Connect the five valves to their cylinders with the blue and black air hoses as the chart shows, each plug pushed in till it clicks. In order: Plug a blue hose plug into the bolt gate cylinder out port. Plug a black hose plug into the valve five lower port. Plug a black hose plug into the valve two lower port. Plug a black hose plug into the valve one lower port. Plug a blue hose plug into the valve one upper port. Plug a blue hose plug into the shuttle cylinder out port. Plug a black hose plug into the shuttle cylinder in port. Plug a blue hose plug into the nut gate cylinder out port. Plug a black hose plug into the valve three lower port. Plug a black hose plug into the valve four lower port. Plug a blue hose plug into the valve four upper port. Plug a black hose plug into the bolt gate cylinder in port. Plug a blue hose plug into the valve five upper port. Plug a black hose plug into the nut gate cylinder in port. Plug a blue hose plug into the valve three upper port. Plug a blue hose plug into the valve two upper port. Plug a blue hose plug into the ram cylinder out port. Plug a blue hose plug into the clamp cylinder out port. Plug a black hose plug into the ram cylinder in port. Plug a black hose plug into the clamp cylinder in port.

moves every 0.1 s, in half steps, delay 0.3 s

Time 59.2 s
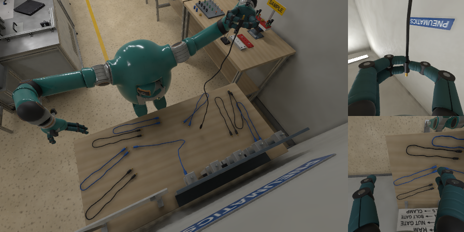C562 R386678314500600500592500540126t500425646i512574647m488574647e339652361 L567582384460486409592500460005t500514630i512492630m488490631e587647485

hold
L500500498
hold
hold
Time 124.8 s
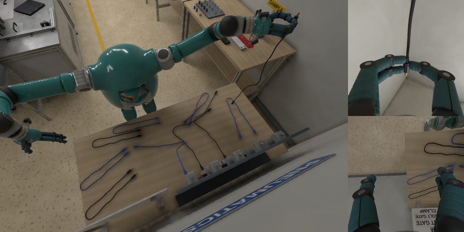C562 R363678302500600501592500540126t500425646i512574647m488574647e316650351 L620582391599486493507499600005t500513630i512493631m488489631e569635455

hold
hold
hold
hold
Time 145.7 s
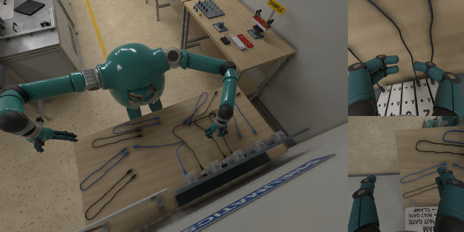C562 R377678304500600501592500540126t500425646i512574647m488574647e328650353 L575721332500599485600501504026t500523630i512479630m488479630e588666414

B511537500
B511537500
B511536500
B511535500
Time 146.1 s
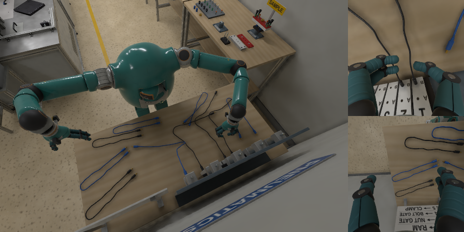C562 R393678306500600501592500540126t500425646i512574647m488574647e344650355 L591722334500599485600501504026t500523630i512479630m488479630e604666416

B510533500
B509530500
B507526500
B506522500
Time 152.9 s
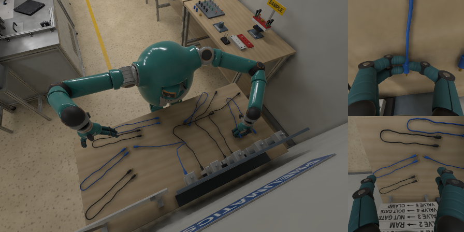C562 R423678310500600501592500540126t500425646i512574647m488574647e376650359 L620740340502599484599500510006t500513629i512491630m488489630e637674422

L496418498500498500500
L494402498500494500500
L478398495500488500500
L456406491500484500500
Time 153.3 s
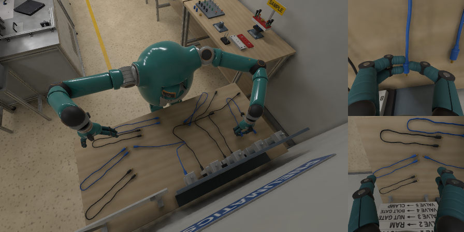C562 R423678310500600501592500540126t500425646i512574647m488574647e376650359 L620729340502599484599500510006t500513629i512491630m488489630e637668423

L427438485500482500500
L403476482500480500500e482494441
L398508467500480500500
L409524452498482502500
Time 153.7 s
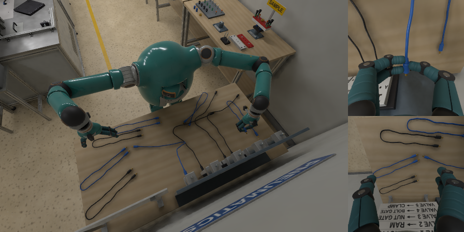C562 R423678310500600501592500540126t500425646i512574647m488574647e376650359 L615711339503599483598500518005t500513629i512491630m488489630e636662420

L442532438498484502500
L481534429500486500500
L507532430500490500500
L516526441498494500500
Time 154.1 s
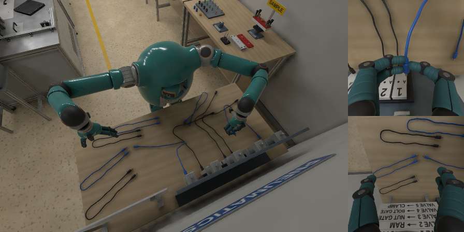C562 R423678310500600501592500540126t500425646i512574647m488574647e376650359 L595710332506598483595500532005t500513629i512491630m488489630e631664405

L519520455
L516514465498498500500
L509508479
L503504492
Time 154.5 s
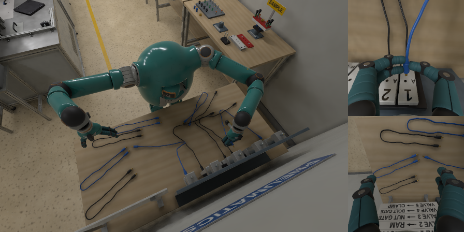C562 R423678310500600501592500540126t500425646i512574647m488574647e376650359 L595717317507598484592500539005t500513629i512491630m488489630e624669393

hold
hold
hold
hold
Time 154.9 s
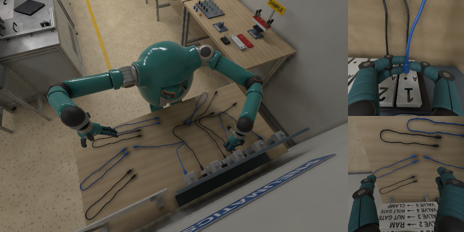C562 R423678310500600501592500540126t500425646i512574647m488574647e376650359 L596719313507598483592500540005t500513629i512491630m488489630e623670391

hold
L502500498
L502498494500504500500
L503494492500506500500
L503494492500506500500
L505498492
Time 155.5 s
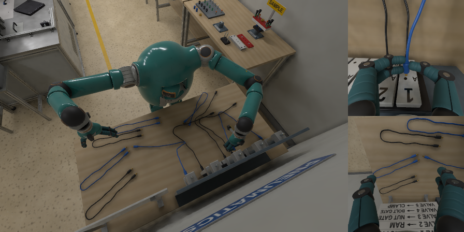C562 R423678310500600501592500540126t500425646i512574647m488574647e376650359 L597719313507598483592500540005t500513629i512491630m488489630e623670391

L505504490
L505506490
L505504492
L505502492
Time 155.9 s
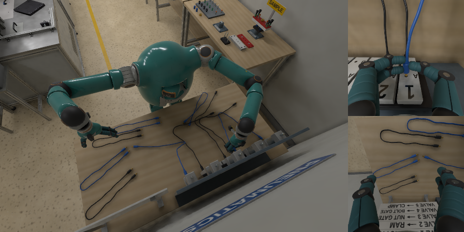C562 R423678310500600501592500540126t500425646i512574647m488574647e376650359 L597718311506598483593500536005t500513629i512491630m488489630e622669390

L505500490
L505498488
L507498488
L507500486
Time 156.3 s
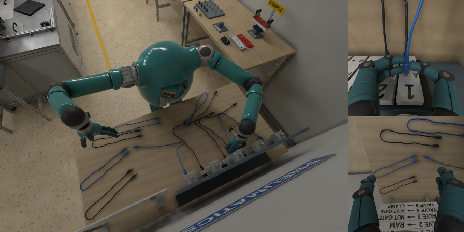C562 R423678310500600501592500540126t500425646i512574647m488574647e376650359 L598719310506598483593500536005t500513629i512491630m488489630e621670389

L507500484
L509500483
L511500479
L509500481
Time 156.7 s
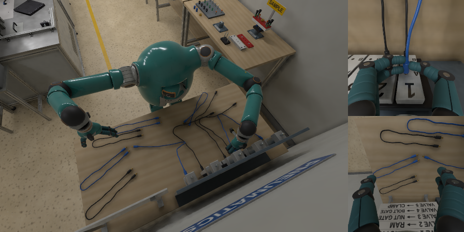C562 R423678310500600501592500540126t500425646i512574647m488574647e376650359 L598719309506598483593500536005t500513629i512491630m488489630e620670388

L500502498500500500500
hold
L502502498500500500500
hold
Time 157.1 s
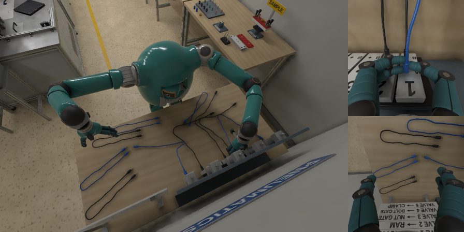C562 R423678310500600500592500540126t500425646i512574647m488574647e376650359 L599719307506598484593500536005t500513629i512491630m488489630e619670387

hold
hold
L500500500
L500500504
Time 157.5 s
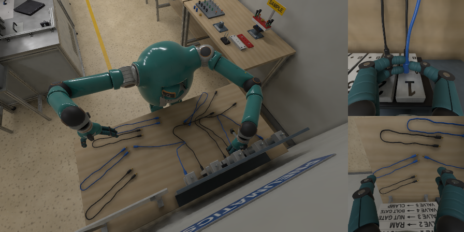C562 R423678310500600501592500540126t500425646i512574647m488574647e376650359 L599719308507598483593500536005t500513629i512491630m488489631e620670388

hold
hold
hold
L500502502t500488492i500509495m500511494
L500502500t500496497i500501498m500503497
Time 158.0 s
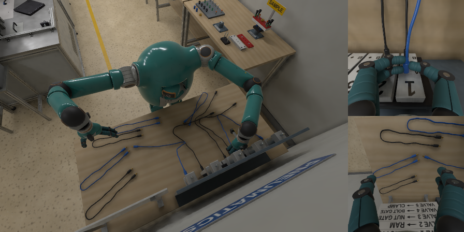C562 R423678310500600501592500540126t500425646i512574647m488574647e376650359 L599718308506598483593500536005t500513629i512492630m488489631e620670388

L500500502t500505499i500491500m500493499
L500494504t500509501i500489501m500490500
L495476508t500510501i500488501m500489501
L499456516t500506501i500494501m500494501
L524456532500494500500t500502500m500498500
L557468548500488500500
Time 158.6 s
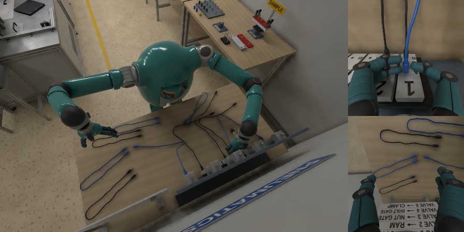C562 R423678310500600501592500540126t500425646i512574647m488574647e376650359 L599718308507598483593500536019t500519629i512483630m488482630e620669388

L588490558502480500500t500499500
L606508561502474502500
L612524557502472502500
L615534550500470500500e530500564
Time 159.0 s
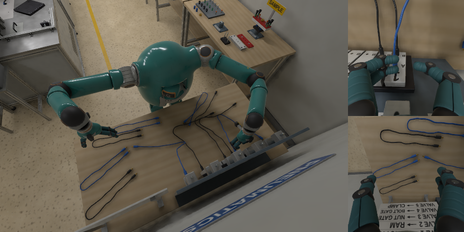C562 R423678310500600501592500540126t500425646i512574647m488574647e376650359 L606710316508598483591500542027t500523629i512479631m488479630e625666394

L616540540500470500500
L614542532502470500500
L604542529502474500500
L590542528500480498500
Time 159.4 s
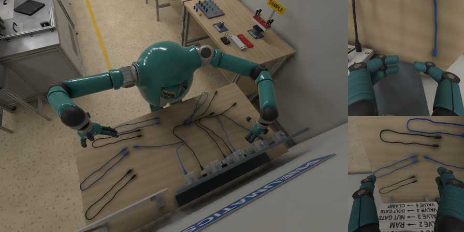C562 R423678310500600501592500540126t500425646i512574647m488574647e376650359 L634716329510599486578501562026t500522630i512479631m488479630e634666411

L567546524500486498500
L543550517500490500500
L522548507500494500500
L506538502
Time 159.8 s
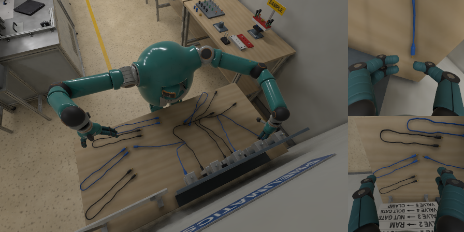C562 R423678310500600501592500540126t500425646i512574647m488574647e376650359 L652725334512599489568500573026t500522630i512479631m488479630e635668415

L500522500
hold
hold
L498500500
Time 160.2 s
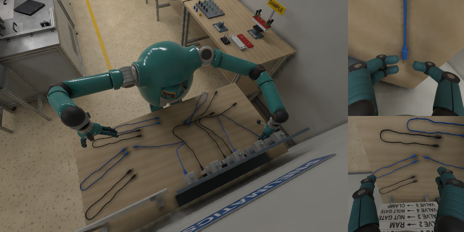C562 R423678310500600501592500540126t500425646i512574647m488574647e376650359 L656734336512599489565500576026t500522630i512479631m488479630e635672416

hold
hold
hold
L498502502
L494504504
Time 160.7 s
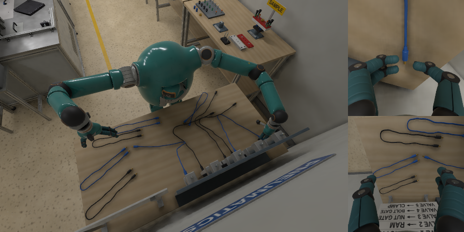C562 R423678310500600501592500540126t500425646i512574647m488574647e376650359 L656734336512599489565500576026t500522630i512479631m488479630e635673416

L492506503
L492506503
L492504503
L490504503
L492506503500498500500
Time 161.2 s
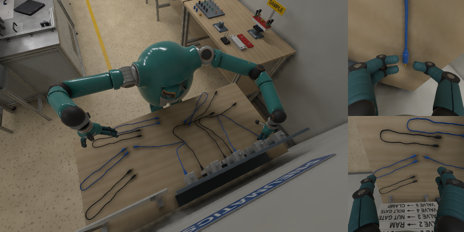C562 R423678310500600501592500540126t500425646i512574647m488574647e376650359 L654735336512599489565500576026t500522630i512479631m488479630e635673417

L496508502
L500510502
L500512500
L500512500
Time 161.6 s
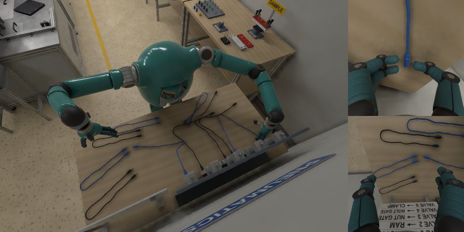C562 R423678310500600501592500540126t500425646i512574647m488574647e376650359 L653736337513599489565500576026t500522630i512479631m488479630e635673418

L500512500
L500512500
L500510500
L500510500
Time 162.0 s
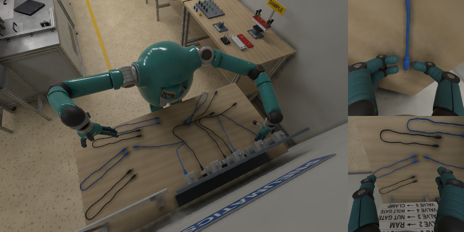C562 R423678310500600501592500540126t500425646i512574647m488574647e376650359 L653738337512599489565500576026t500522630i512479631m488479630e635674418

L498510500
L500512500e500498500
L500498502
hold
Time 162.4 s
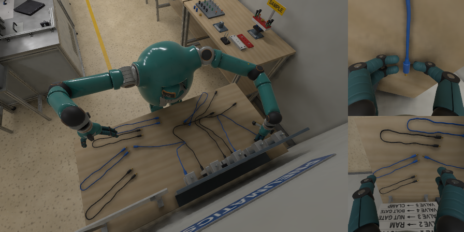C562 R423678310500600501592500540126t500425646i512574647m488574647e376650359 L653740337512599489565500576026t500522630i512479630m488479630e635676417

Li500498501
Li500499500
hold
hold
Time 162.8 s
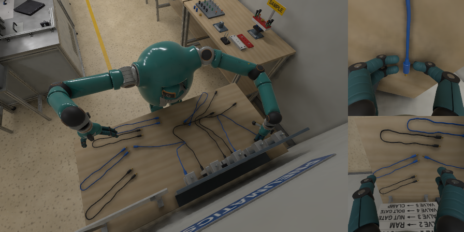C562 R423678310500600501592500540126t500425646i512574647m488574647e376650358 L653740337512599489565500576026t500522629i512479631m488479630e635675417

Lt500495500i500505500m500505500
hold
Li500505500m500505500
Lt500497500i500505500m500505500
Li500505500m500505500
Lt500497500i500505500m500505500
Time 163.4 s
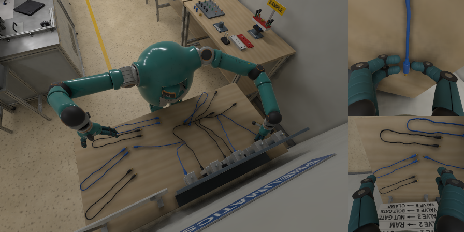C562 R423678310500600501592500540126t500425646i512574647m488574647e376650358 L653740337512599489565500576017t500517630i512483631m488483630e635675418

Lt500497500i500505500m500505500
Lt500496500i500505500m500505500
Lt500501500i500505500m500499500
L500502500t500497498i500502499m500503499
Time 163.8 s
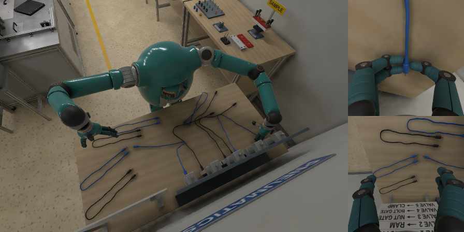C562 R423678310500600501592500540126t500425646i512574647m488574647e376650358 L653740337512599489565500576009t500515630i512489631m488488631e635675417

Lt500491494i500507496m500507496
Lt500486491i500510493m500512494
Lt500485491i500511493m500513493
Li500511493
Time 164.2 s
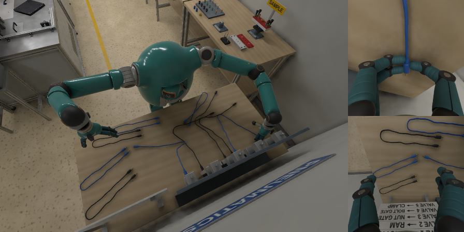C562 R423678310500600501592500540126t500425646i512574647m488574647e376650358 L653740337512599489565500576007t500515630i512491631m488489631e635675417

L500494500
L500480500
L500458500t500485490i500511493
L500438500
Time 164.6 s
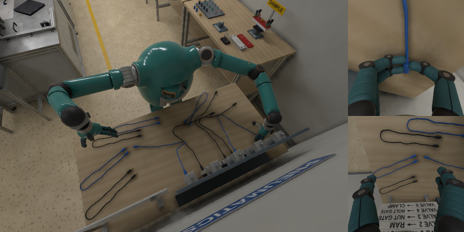C562 R423678310500600501592500540126t500425646i512574647m488574647e376650358 L653740337512599489565500576006t500513629i512492630m488489631e635675417

L498420500500502500500
L492404499500506500500
L480396499500510500500
L458398499500514500500
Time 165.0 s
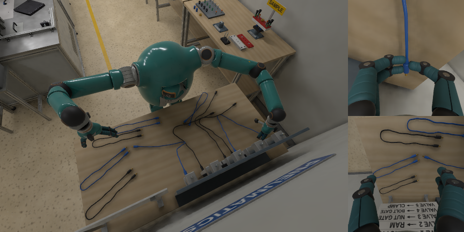C562 R423678310500600501592500540126t500425646i512574647m488574647e376650358 L653730337513599489565500576005t500513630i512492630m488489631e636671418

L432412498502516500500
L410430498502518500500
L396446497500520500500
L392454497500522502500
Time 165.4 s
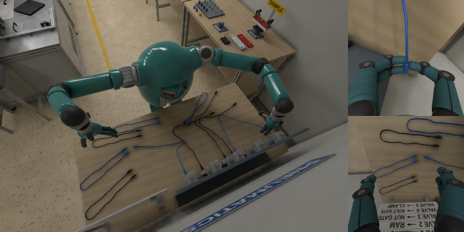C562 R423678310500600501592500540126t500425646i512574647m488574647e376650358 L644706337512599488572500569005t500513630i512492630m488489631e636661418

L390458497502522502500
L388460499502522500500
L390462493500520500500
L395466481500518502500e475476448
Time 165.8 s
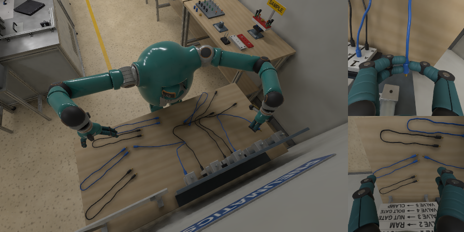C562 R423678310500600501592500540126t500425646i512574647m488574647e376650358 L624697337510599486581500559005t500513630i512492630m488489631e635659416

L414478462500518502500e470468444
L450496441500516502500e468484440
L487516429502512502500e470506444
L510522435500508500500
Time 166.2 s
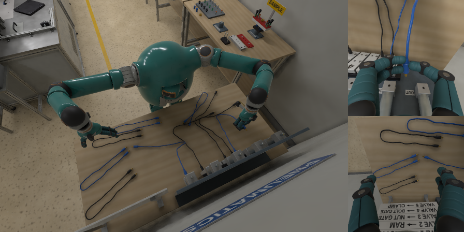C562 R423678310500600500592500540126t500425646i512574647m488574647e376650359 L599688332508598485590500545005t500513630i512492630m488489631e630654403

L517516447498504500500
L517518461
L514512473
hold
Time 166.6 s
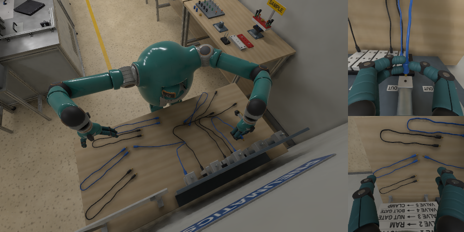C562 R423678310500600501592500540126t500425646i512574647m488574647e376650359 L598691320507599485592500539005t500513630i512492630m488489631e625655395

hold
hold
L500500500
hold
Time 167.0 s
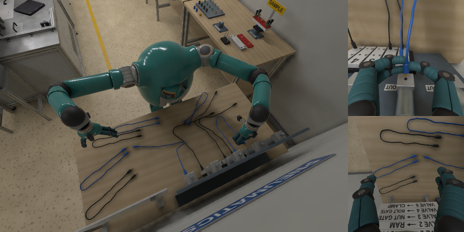C562 R423678310500600501592500540126t500425646i512574647m488574647e376650359 L600694315506599485592500539005t500513630i512492630m488489631e623656392

hold
hold
hold
hold
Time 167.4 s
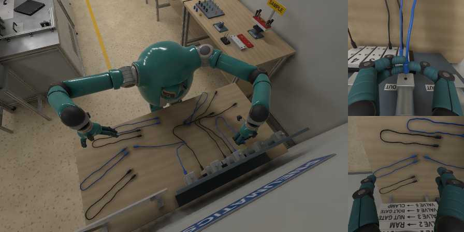C562 R423678310500600501592500540126t500425646i512574647m488574647e376650359 L600694315506599485592500539005t500513630i512492630m488489631e623656392

hold
L502496496502500500500
L503494492506500502500
L503494490506500502500
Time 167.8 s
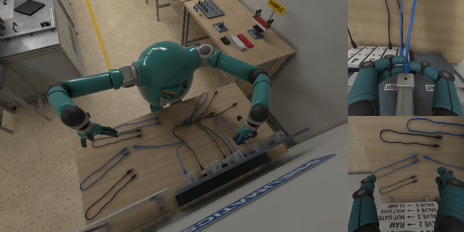C562 R423678310500600501592500540126t500425646i512574647m488574647e376650359 L600694315506599485592500539005t500513630i512492630m488489631e623656392

L503498490
L505502492502500500500
L505506492
L505506492
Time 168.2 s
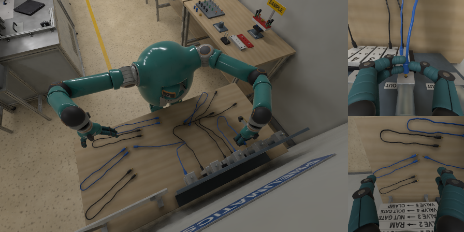C562 R423678310500600501592500540126t500425646i512574647m488574647e376650359 L601693314505599488592500539005t500513630i512492630m488489631e621656390

L505504492
L505502490
L505500488
L507500486
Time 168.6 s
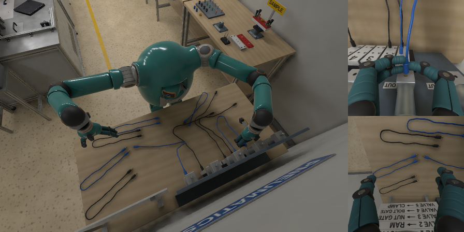C562 R423678310500600501592500540126t500425646i512574647m488574647e376650359 L602693312505599488592500539005t500513630i512492630m488489631e620656388

L507500484
L507502482
L509502481
L509502479
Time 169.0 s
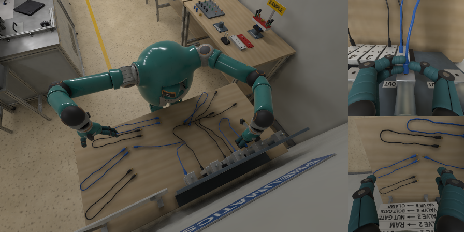C562 R423678310500600501592500540126t500425646i512574647m488574647e376650359 L602693311505599489592500538005t500513630i512492630m488489631e619656387

L509502479
L502502496500500500500
L500502500
hold
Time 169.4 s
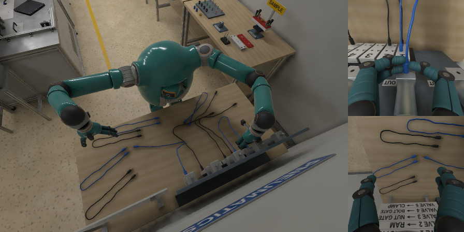C562 R423678311500600500592500540126t500425646i512574647m488574647e376650359 L603693310505599489592500538005t500513629i512492630m488489631e618656386

hold
hold
hold
hold
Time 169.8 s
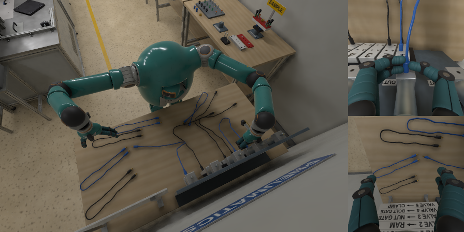C562 R423678310500600501592500540126t500425646i512574647m488574647e376650359 L603693310505599489592500538005t500513630i512492630m488489631e618656386

L500502498498500500500
L500502500
L498502502
hold
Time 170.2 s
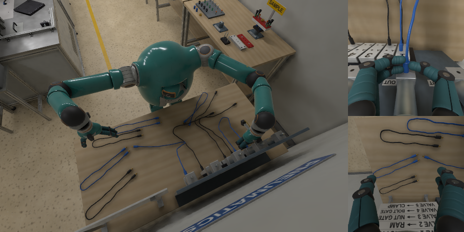C562 R423678310500600501592500540126t500425646i512574647m488574647e376650359 L603693310505599489592500538005t500513630i512492630m488489631e618656386

hold
hold
hold
hold
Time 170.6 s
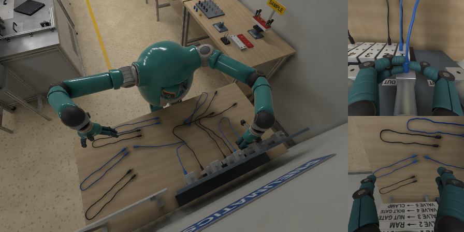C562 R423678310500600501592500540126t500425646i512574647m488574647e376650359 L603693310505599488592500539005t500513630i512492630m488489631e619656386

Lt500486491i500511494
L500502500t500494495i500503497m500506496
L500500500t500504499i500493499m500495498
L498496502t500509501i500489500m500490499
L495476508t500510502i500487501m500489500
L495456518500498500500t500507501i500492501m500493501
L501456546500486500500t500502499
L513470575500474500500t500500499e542472563
L523488602500460500500e554472588
